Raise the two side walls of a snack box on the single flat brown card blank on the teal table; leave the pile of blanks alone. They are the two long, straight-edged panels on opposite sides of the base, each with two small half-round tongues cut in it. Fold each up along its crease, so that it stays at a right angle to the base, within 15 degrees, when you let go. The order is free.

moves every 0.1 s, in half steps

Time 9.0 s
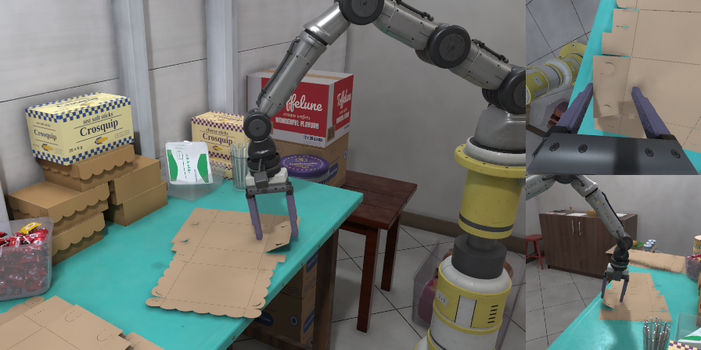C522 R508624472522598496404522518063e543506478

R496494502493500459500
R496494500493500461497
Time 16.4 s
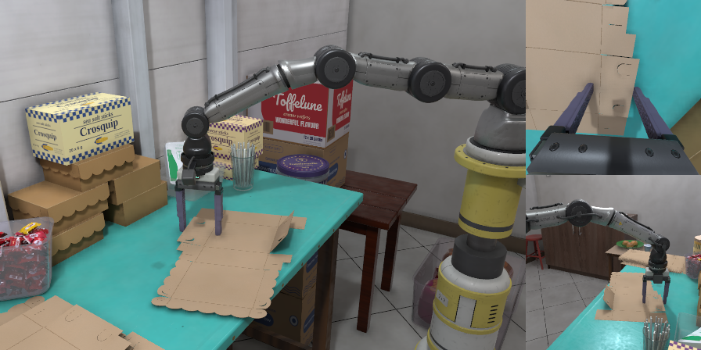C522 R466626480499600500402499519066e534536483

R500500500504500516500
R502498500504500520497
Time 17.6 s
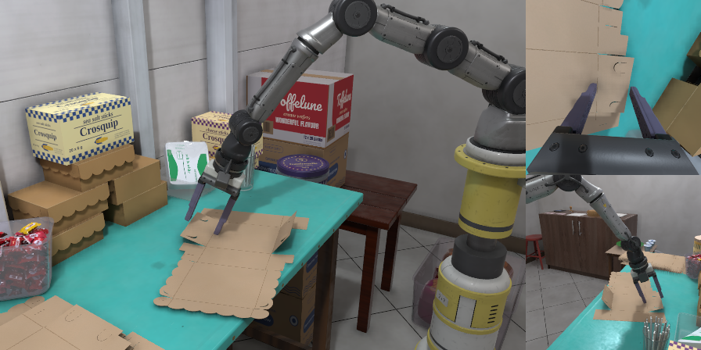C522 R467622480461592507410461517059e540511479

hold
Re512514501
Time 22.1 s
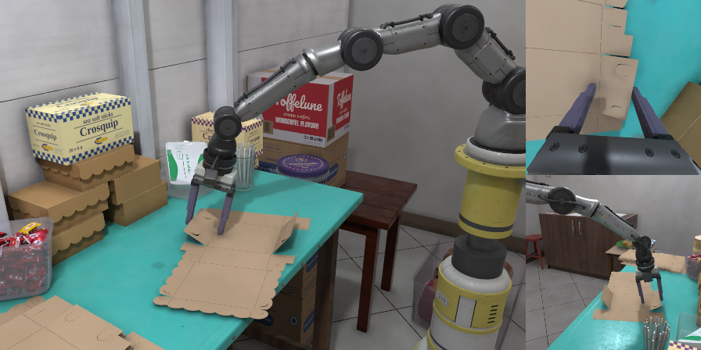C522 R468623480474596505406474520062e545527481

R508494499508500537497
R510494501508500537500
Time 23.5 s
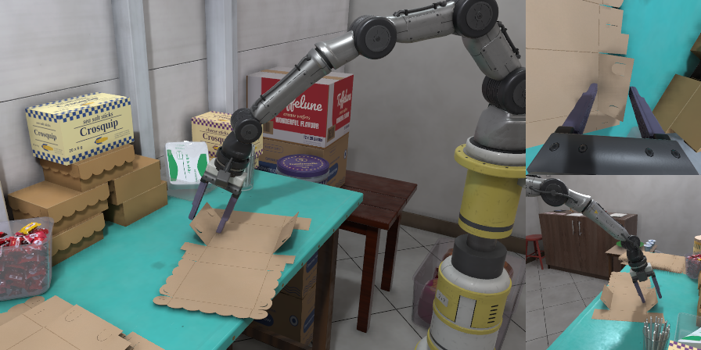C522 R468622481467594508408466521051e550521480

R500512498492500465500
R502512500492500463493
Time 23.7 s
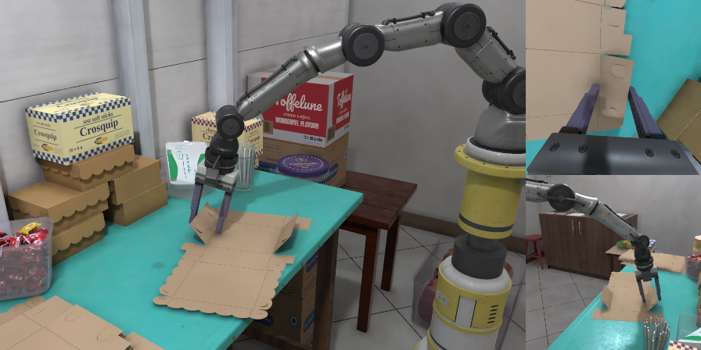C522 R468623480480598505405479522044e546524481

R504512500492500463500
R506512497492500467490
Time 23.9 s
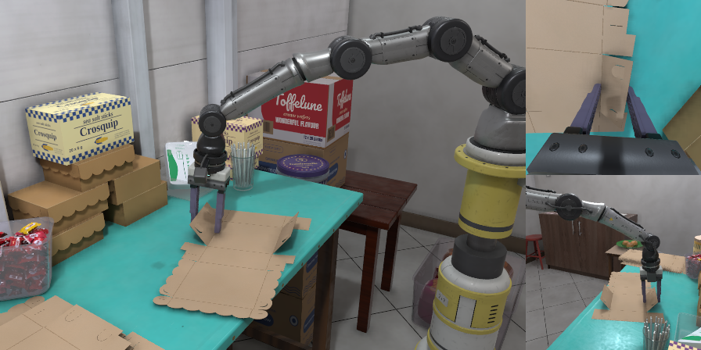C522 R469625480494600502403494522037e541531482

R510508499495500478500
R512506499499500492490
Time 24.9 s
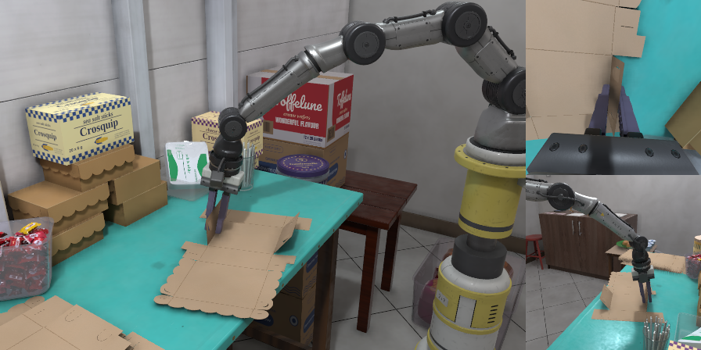C522 R473625479481598505404481522014e546524481

R500494500501500508500
R498496500496500482505
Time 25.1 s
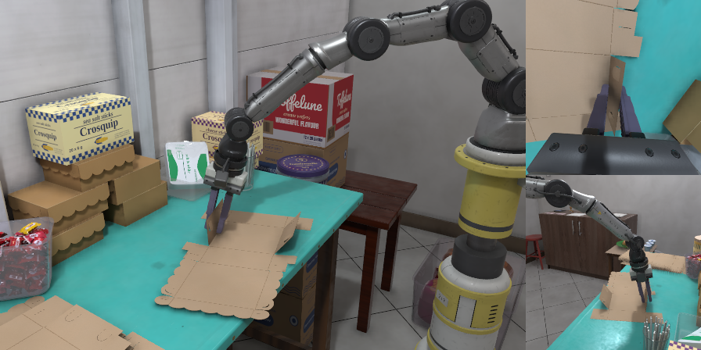C522 R473624479477597505405476521017e548522480

R496492502494500468500
R498482500492500469507
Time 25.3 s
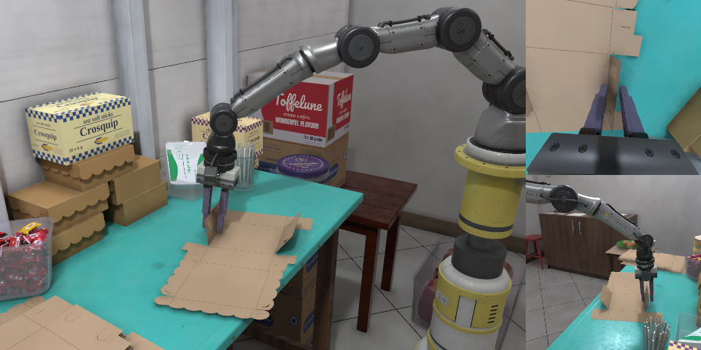C522 R472623480491600502403491522028e544525481

R498458498495498489500
R498438498497498512506
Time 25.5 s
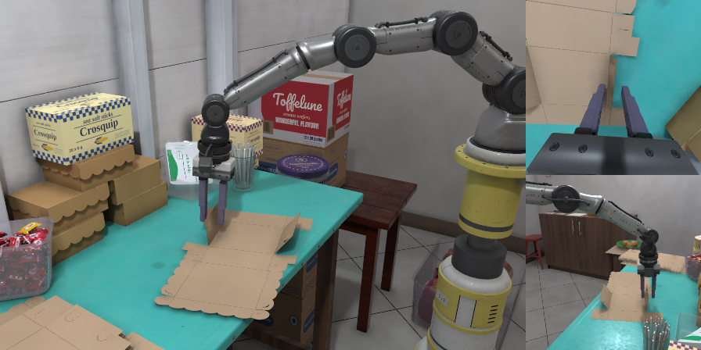C522 R472619479494600501403494522029e542525482

R504434498497500527500
R519446494496500531505
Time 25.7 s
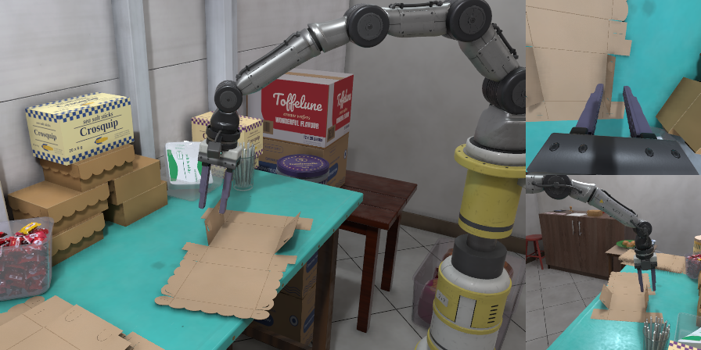C522 R473610479481598499404482522040e547516482

R545458489495500529500
R568470482497500525504
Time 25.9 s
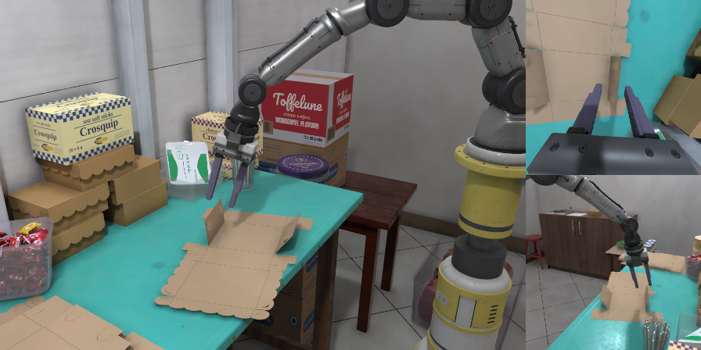C522 R477607478473596498406474522040e555507482

R584482480498500516500
R590492479499500506503
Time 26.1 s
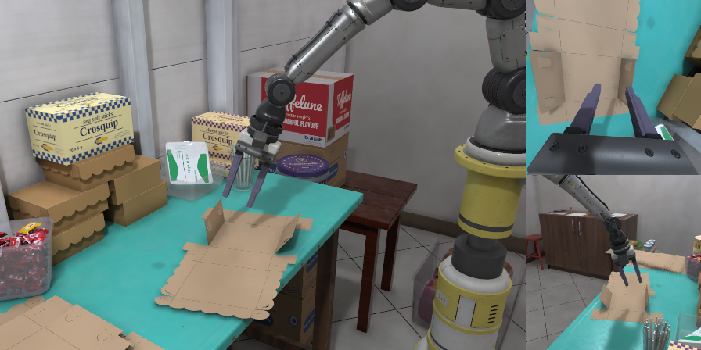C522 R489605475466594497408467522047e564500481

R594502481499500492500
R596512480500500480500
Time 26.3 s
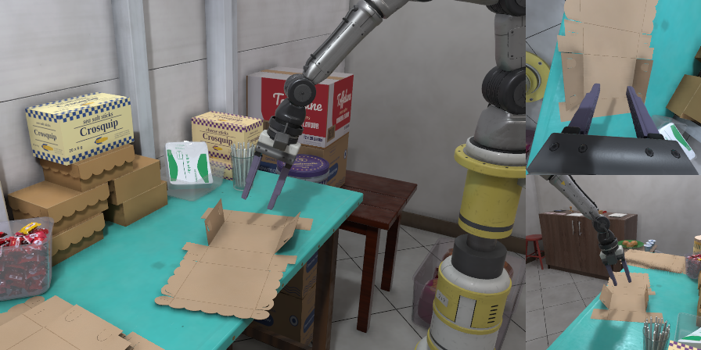C522 R500605473470595497407471522047e570496480

R581518484503500471500e513496490
R561524489504500467500
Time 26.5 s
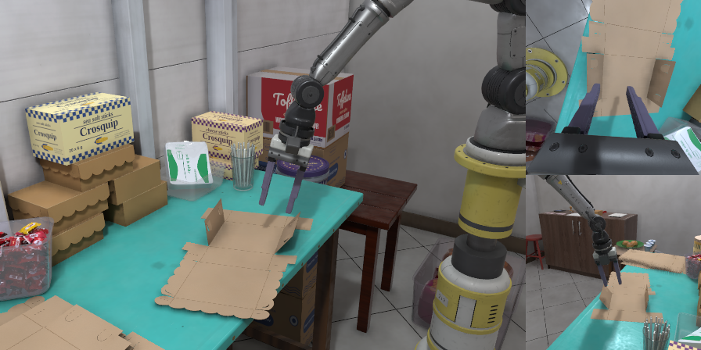C522 R508608471480598498404481522047e572495479

R541526493504500465500
R526524497504500465500
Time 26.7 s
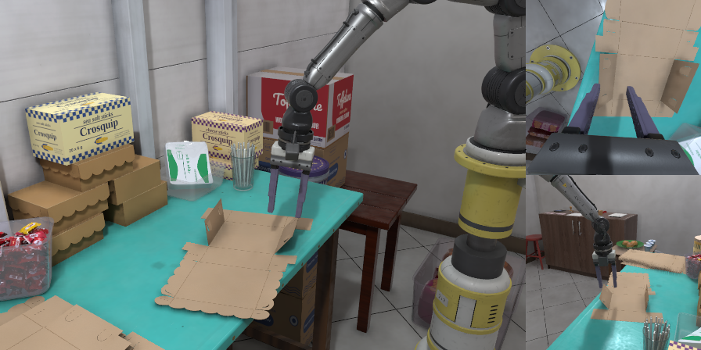C522 R512610471494600500403494522047e569497478

R512516499501500478500
R504506500
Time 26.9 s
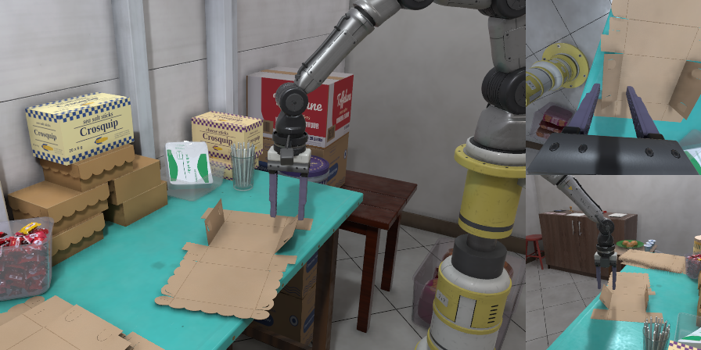C522 R513612470500600500402500522047e566499478

hold
hold
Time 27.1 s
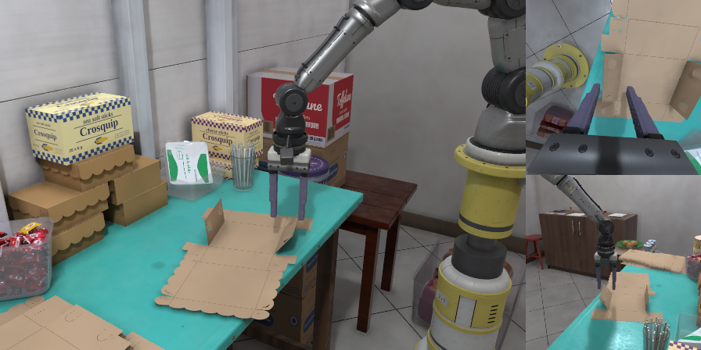C522 R513612470500600500402500522047e566499478

R506526501500500500506
R512552503500502500510
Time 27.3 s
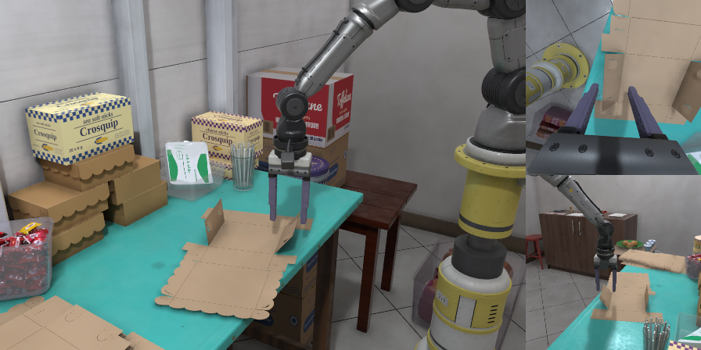C522 R514616471500600500402500522057e565500478

R510556503
R506548501
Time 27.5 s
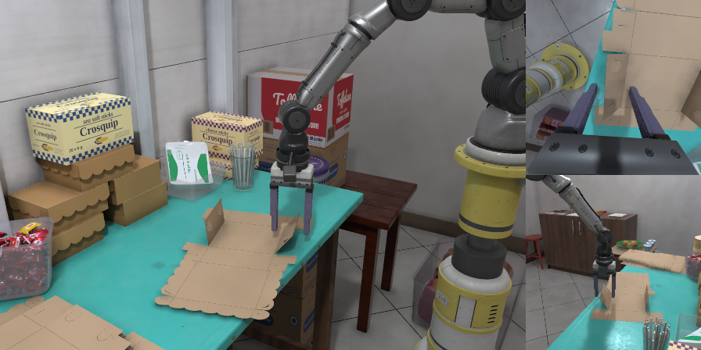C522 R515621471500600500403500523057e563504477

R504536502
R500522502
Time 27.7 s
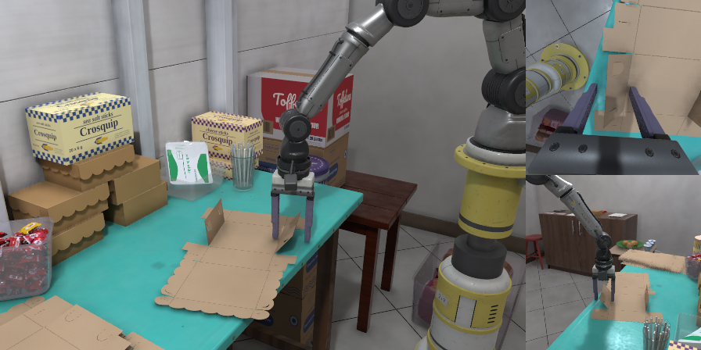C522 R515625471500600500403500523057e562506477

R498512500
R500510498500500498500
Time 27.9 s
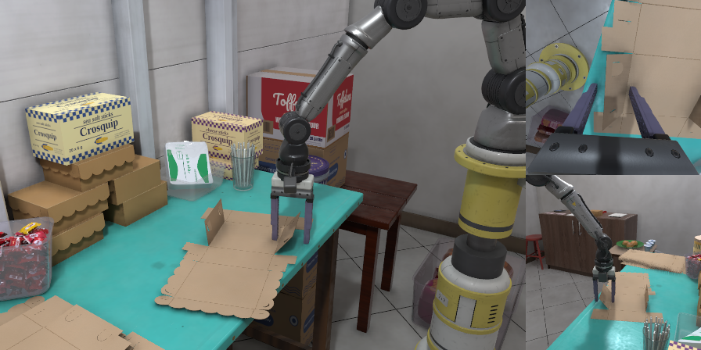C522 R515626471500600500403500523056e562507477

R496506497
R487506493500500498500
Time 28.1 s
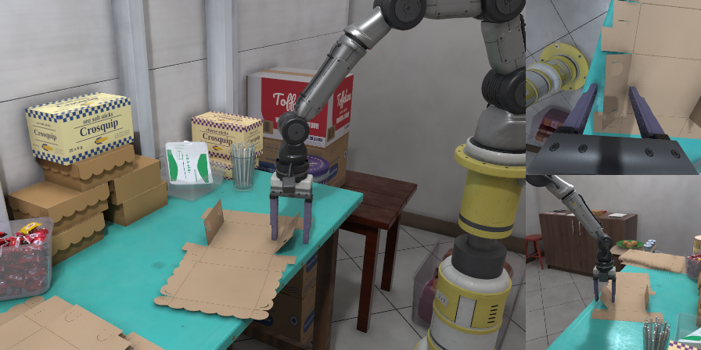C522 R515626471501600500403501523056e561508477

R476506489
R470506485500498498500
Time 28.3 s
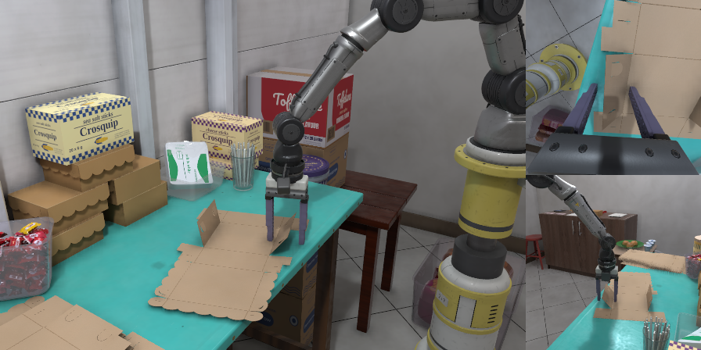C522 R512626470501600500403501523056e560509477

R464506484
R462506482
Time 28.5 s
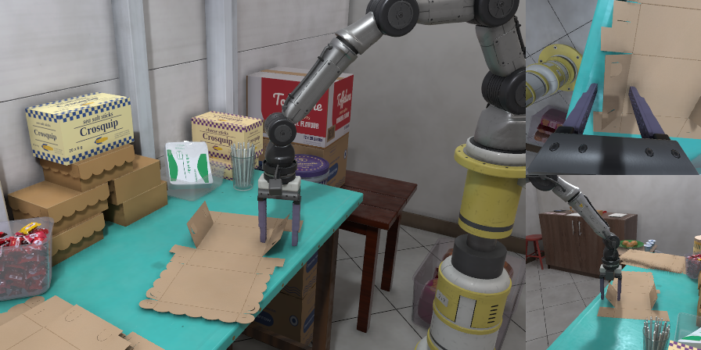C522 R507626468501600500403501523056e558511476

R462506482
R466506482
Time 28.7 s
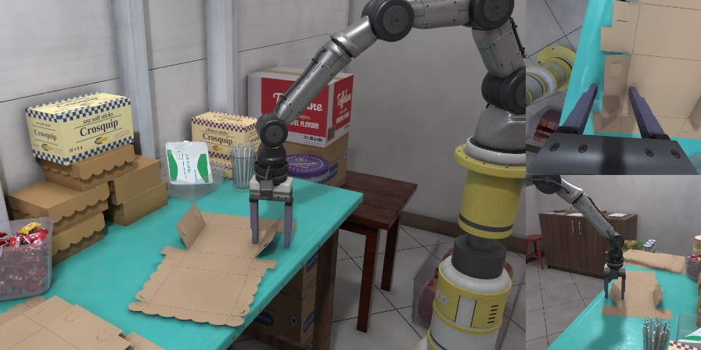C522 R504626467501600500403501523056e556513475

R474506487
R483506492
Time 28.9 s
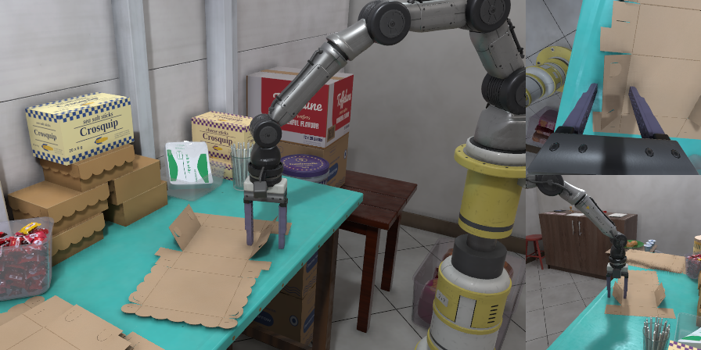C522 R502626466501600500403501523056e554514474

R489506495
R498506496
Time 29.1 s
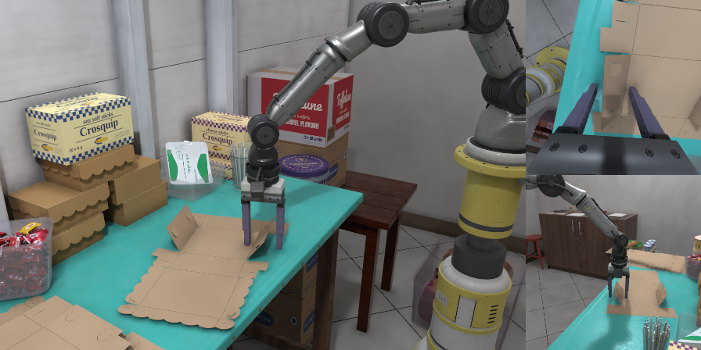C522 R500626465501600500403501522056e553515474

hold
hold
R500502500500500500496
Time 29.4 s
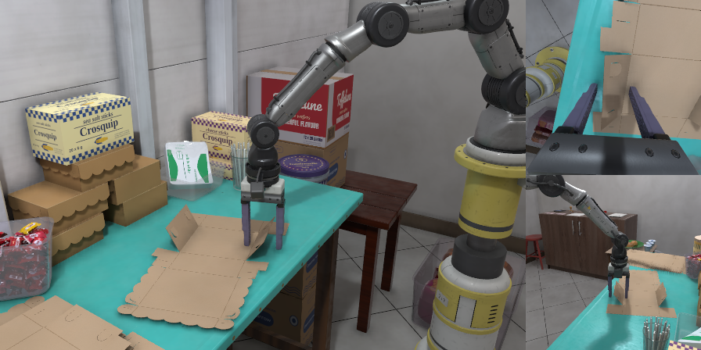C522 R500626465501600500403501523056e553515474

R498496500500500502486
R498496498
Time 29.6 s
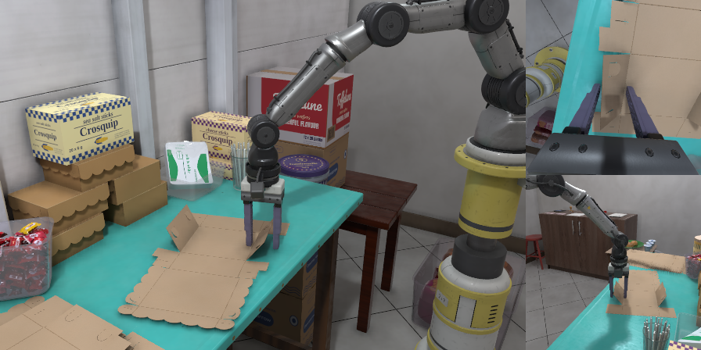C522 R500626465501600500403501523046e554515474

R495496495500500500490
R493500495
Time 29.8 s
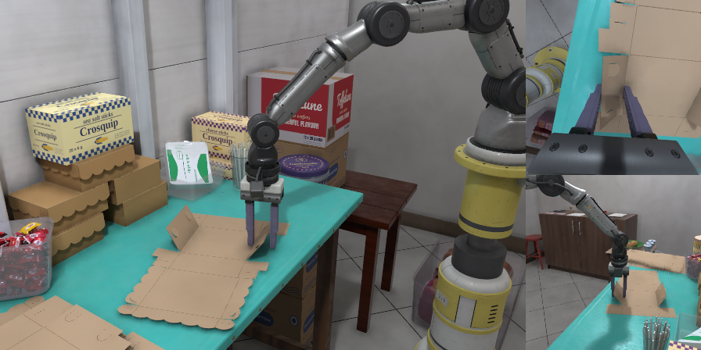C522 R500625465500600501403500523036e553515474

R490500499500500500490
R488498503500500502491
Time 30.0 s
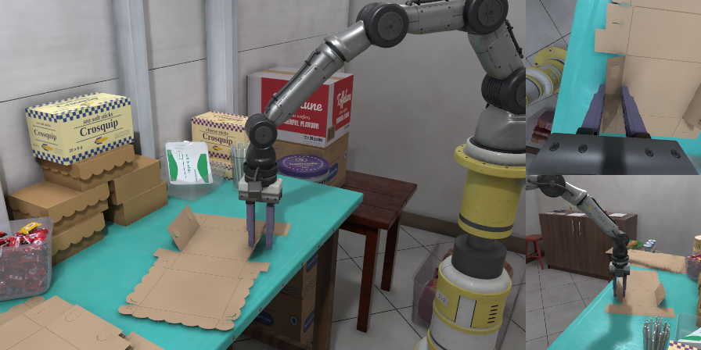C522 R498625464500600501403500523022e553515473

R488500503500500500491
R488500503
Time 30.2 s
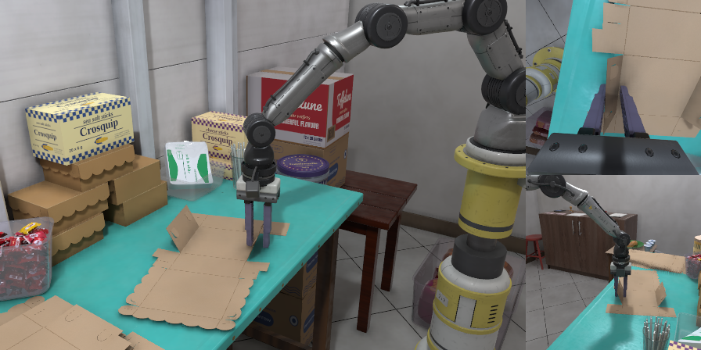C522 R497625465500600501403500523023e552516474

R490500503498500498500
R494498501496500484500
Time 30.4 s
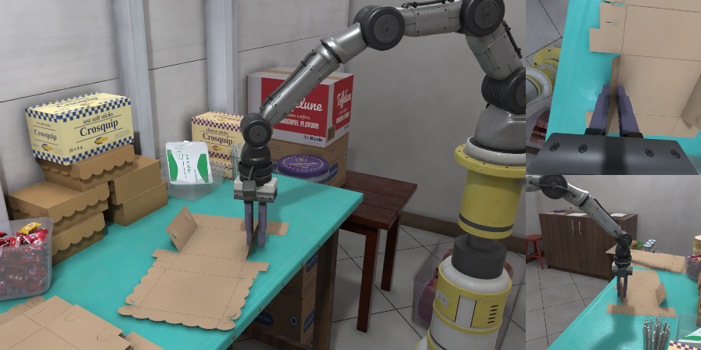C522 R496625465501600500403501523013e551516474

R496496498494500470500
R500496500492500465500
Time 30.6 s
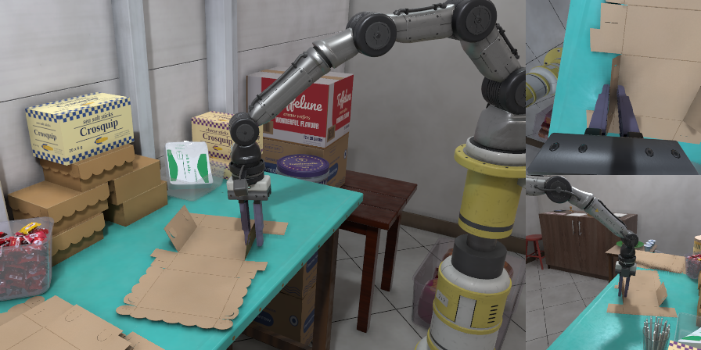C522 R496625465509600499403509523013e547521475

R500496500492500469503
R500496500497500492500
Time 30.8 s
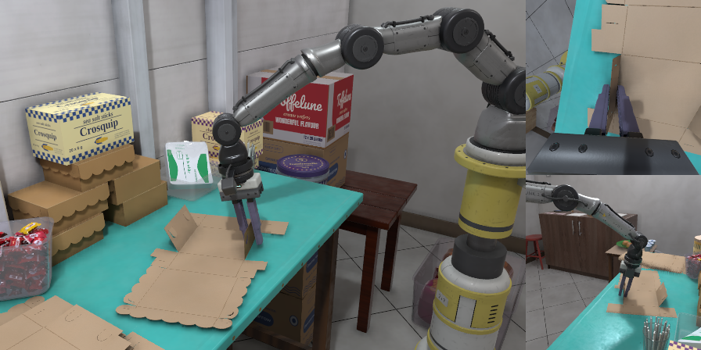C522 R496624465524597495406525522016e543526476

R502496500504500518505
R502490500508500531500
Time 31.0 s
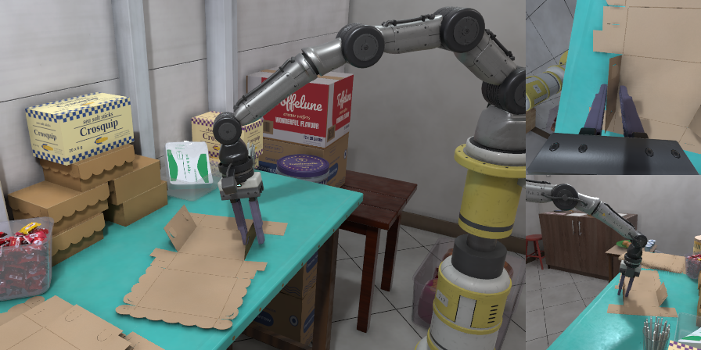C522 R496624465518598496404519522021e545523476

R502482500508500535506
R498460498504500532500
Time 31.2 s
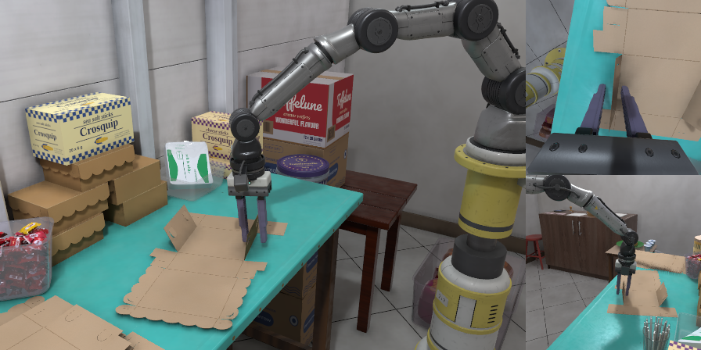C522 R496622465505600499403505523027e551516475

R494444499499500528505
R486442502497500529500
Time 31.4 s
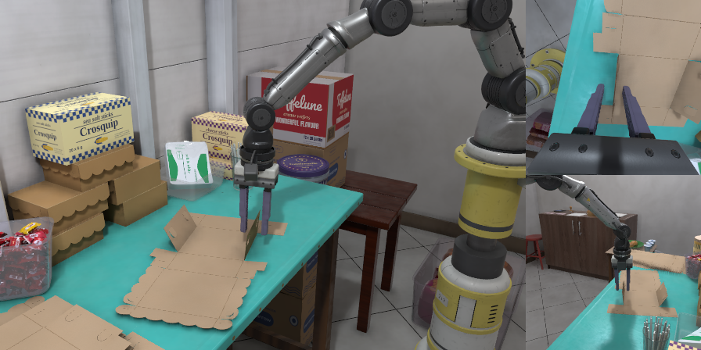C522 R495616465494600499403494523032e556508475

R476448503495500529505e544462511
R457456507496500531500
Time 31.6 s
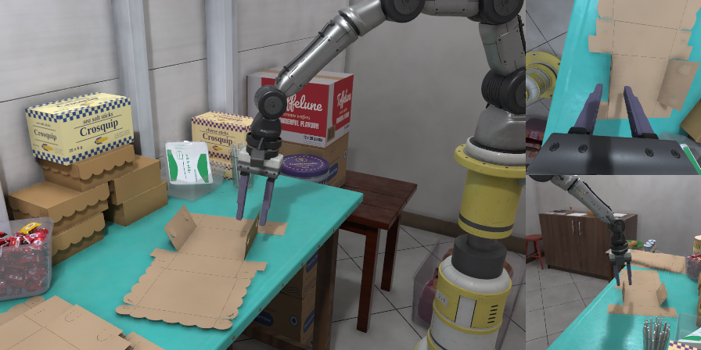C522 R493610465483598497404484523037e561504476

R437464512498500531504
R421476515499500524500
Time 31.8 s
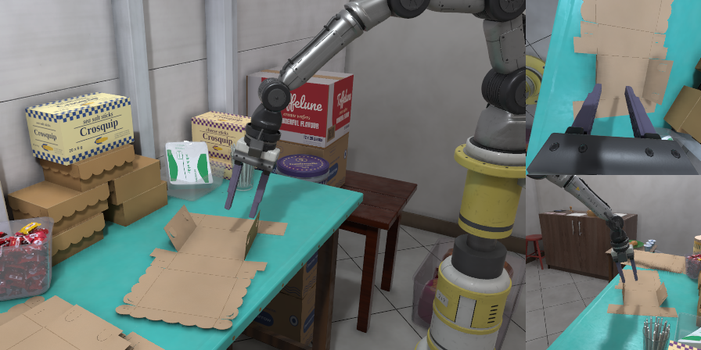C522 R488607466474596497406475523041e562503477

R410486519500500516503
R408494521503500506500
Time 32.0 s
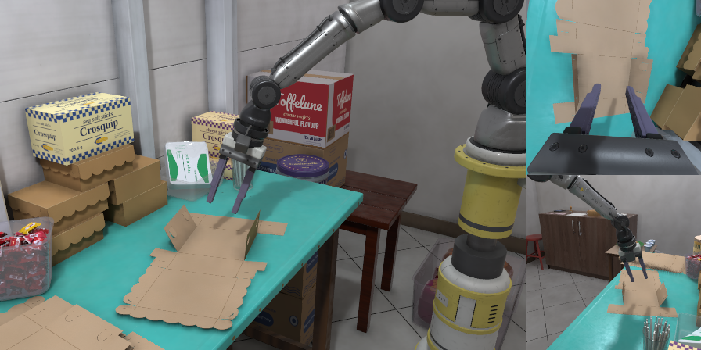C522 R476604469465594496409467523044e559506478

R412500521504500498500
R428508519505500489500
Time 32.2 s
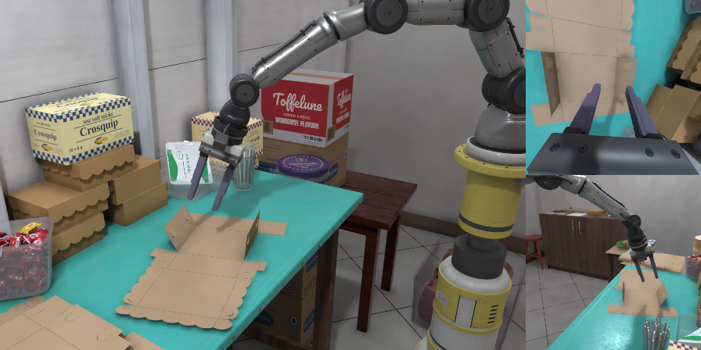C522 R466604471466594498408467523044e552511479

R444514517506502483500
R455516511506502479503
